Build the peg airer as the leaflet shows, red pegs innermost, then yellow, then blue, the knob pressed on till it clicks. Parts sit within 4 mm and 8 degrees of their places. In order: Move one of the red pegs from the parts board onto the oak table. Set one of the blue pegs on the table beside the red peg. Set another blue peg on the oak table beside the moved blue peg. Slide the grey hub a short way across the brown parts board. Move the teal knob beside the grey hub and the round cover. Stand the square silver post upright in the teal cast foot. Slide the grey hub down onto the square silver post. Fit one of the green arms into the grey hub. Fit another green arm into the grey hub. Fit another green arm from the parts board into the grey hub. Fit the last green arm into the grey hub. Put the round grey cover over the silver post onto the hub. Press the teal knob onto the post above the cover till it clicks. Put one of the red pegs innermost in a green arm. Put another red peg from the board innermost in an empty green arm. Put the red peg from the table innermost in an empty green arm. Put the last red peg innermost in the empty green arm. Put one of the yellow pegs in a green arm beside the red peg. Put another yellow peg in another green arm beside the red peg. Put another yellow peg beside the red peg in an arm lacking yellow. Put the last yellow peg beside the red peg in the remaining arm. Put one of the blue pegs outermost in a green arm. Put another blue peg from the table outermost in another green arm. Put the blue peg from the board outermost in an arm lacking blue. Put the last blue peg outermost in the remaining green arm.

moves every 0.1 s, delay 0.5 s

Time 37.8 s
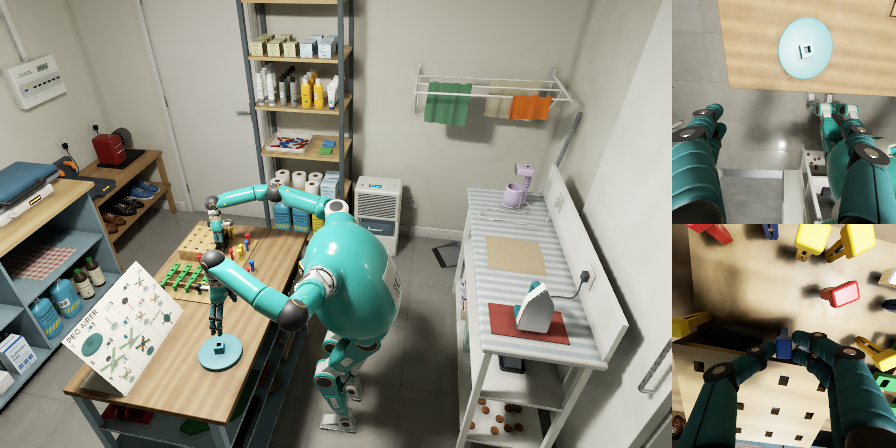C535 R357821675500600500505500400015t500484646i512517646m488515647e431757685 L409764501501600500521500598126t500575645i512426647m488426647e470726463

R520462491500493500500
R531479487500489500500e522477527
R540497484500487499500
R545510482500486499500
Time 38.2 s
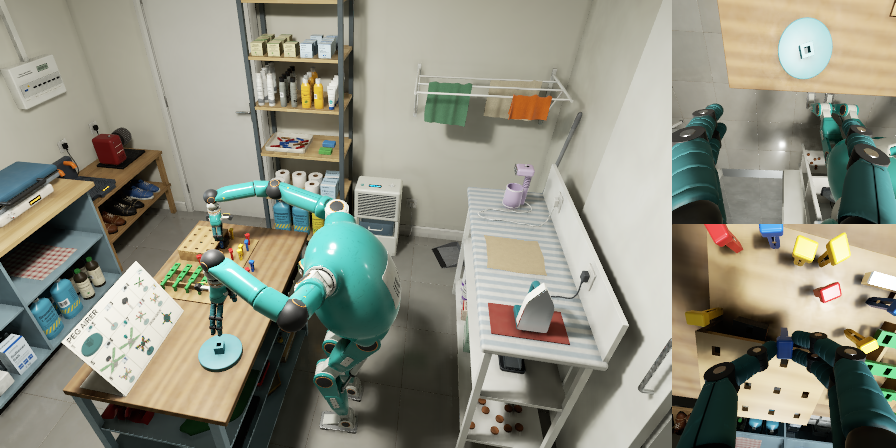C535 R357810675500600500505500400013t500485645i512516646m488514647e431751684 L409764501501600500521500598126t500575645i512426647m488426647e470726463

R545514481499485500500
R544516481499485499500
R544516481500485499500
R543518481500486499500
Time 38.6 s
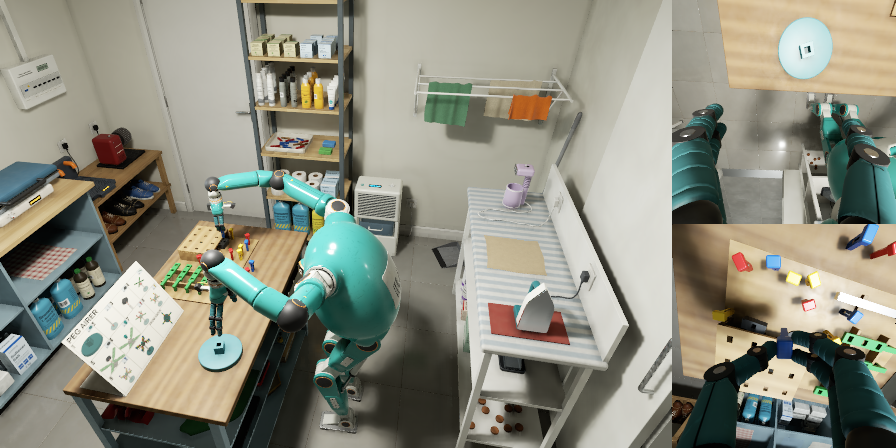C535 R364794671499600500514500401013t500485645i512516646m488514646e437741690 L409764501501600500521500598126t500575645i512426647m488426647e470726463

R542521482499486499500
R533529486499489499500
R519537493500494499500
R508532497500498499500
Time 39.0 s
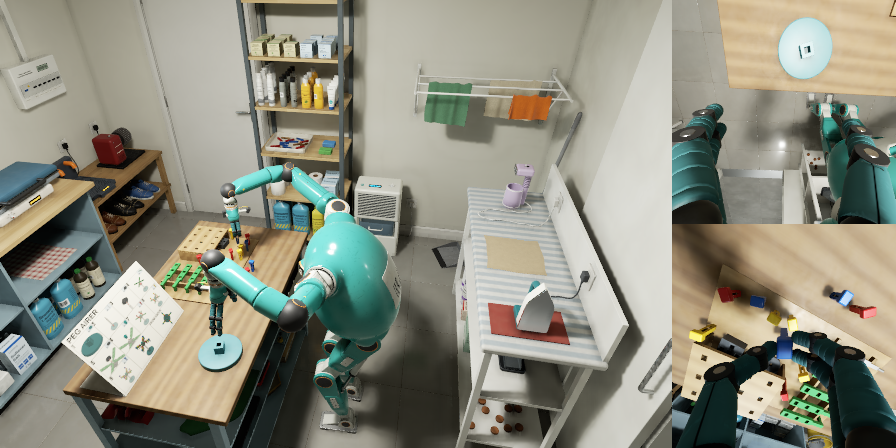C535 R383799663499600501535501406013t500485645i512516646m488514646e447739702 L409764501501600500521500598126t500575645i512426647m488426647e470726463

R502516498e498505500
Re500497499
R500500500
hold
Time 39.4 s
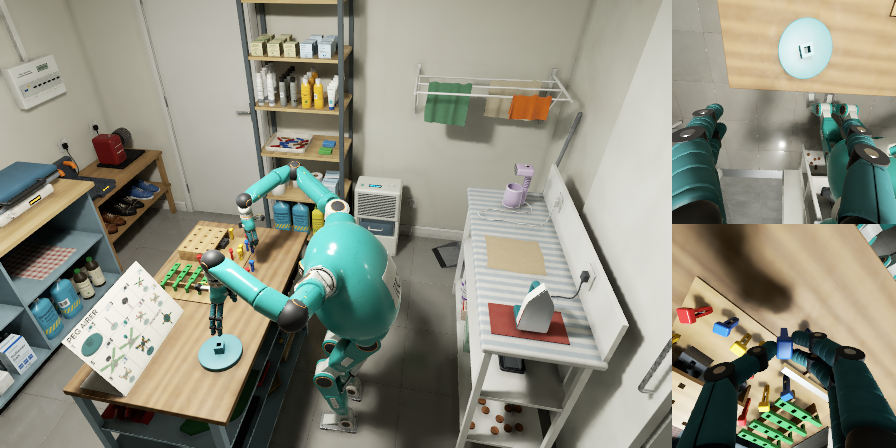C535 R400809656499600501553501415013t500485645i512516646m488514646e453741708 L409764501501600500521500598126t500575645i512426647m488426647e470726463

hold
hold
hold
R500502500499497499500
